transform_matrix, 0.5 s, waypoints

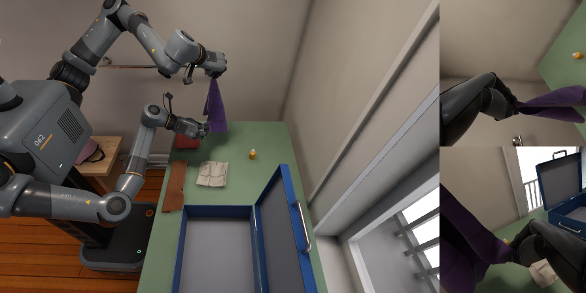R 561 195 196, 52 59 -62, 74 -67 -1, 0, tips 15 38 125, 24 50 125, 6 51 126, -13 48 121. L 602 287 386, -12 60 -79, -98 -21 -1, 0, tips 15 -39 124, 24 -50 125, 6 -47 124, -13 -48 121. Base. Camera 666 -450 825, -5 65 -76, 100 5 -2
right matrix: 0.417 0.743 0.523 0.561 0.456 -0.669 0.587 0.195 0.786 -0.006 -0.618 0.196; gripper: 0.000; thumb: 0.015 0.038 0.125; index: 0.024 0.050 0.125; middle: 0.006 0.051 0.126; ring: -0.013 0.048 0.121
left matrix: 0.169 -0.978 -0.123 0.602 -0.772 -0.209 0.600 0.287 -0.613 -0.007 -0.790 0.386; gripper: 0.000; thumb: 0.015 -0.039 0.124; index: 0.024 -0.050 0.125; middle: 0.006 -0.047 0.124; ring: -0.013 -0.048 0.121
base: 0.000 0.000 0.000

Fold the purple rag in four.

right matrix: 0.410 0.840 0.356 0.556 0.624 -0.543 0.562 0.195 0.666 -0.008 -0.746 0.221; thumb: 0.019 0.059 0.118; index: 0.023 0.039 0.121; middle: 0.006 0.044 0.122
left matrix: 0.155 -0.985 -0.081 0.590 -0.857 -0.174 0.484 0.316 -0.491 -0.005 -0.871 0.386; gripper: 0.001; thumb: 0.019 -0.058 0.118; index: 0.023 -0.038 0.120; middle: 0.006 -0.043 0.122; ring: -0.012 -0.048 0.120
